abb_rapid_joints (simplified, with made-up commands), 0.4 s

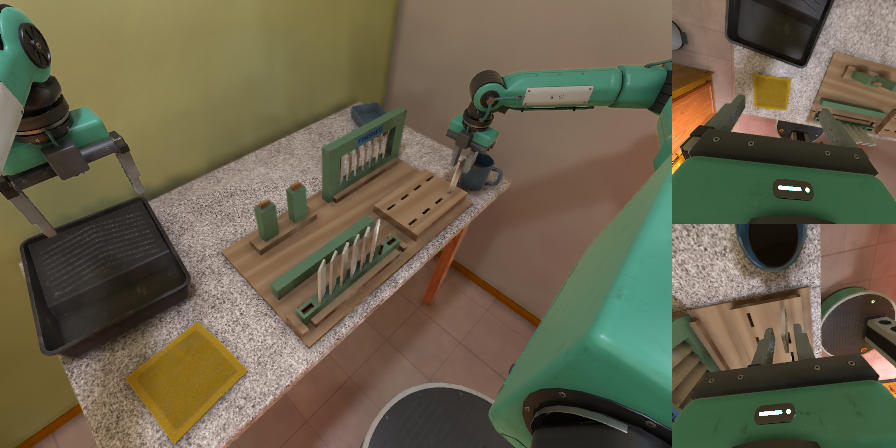R joints 83 80 -92 115 -95 82 -52, 469 -446 130, -1 0 -100, -100 4 1, 28. L joints 104 43 -89 76 98 -103 35, 680 318 353, 0 0 -100, 0 -100 0, 110. Torso joints 604. Camera 201 340 701, 45 -50 -74, -72 -70 3
T_ROB_R: MoveAbsJ [82.6,80.3,-92.0,115.3,-95.3,82.4,-52.4], v10, fine, tool0;
T_ROB_R: g_MoveTo 28.4;
T_ROB_L: MoveAbsJ [104.2,42.8,-89.2,76.5,97.7,-102.5,34.7], v10, fine, tool0;
T_ROB_L: g_MoveTo 110.0;
Set_torso [604.4];

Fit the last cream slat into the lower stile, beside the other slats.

T_ROB_R: MoveAbsJ [81.9,80.1,-92.3,115.3,-95.9,81.5,-52.2], v20, fine, tool0;
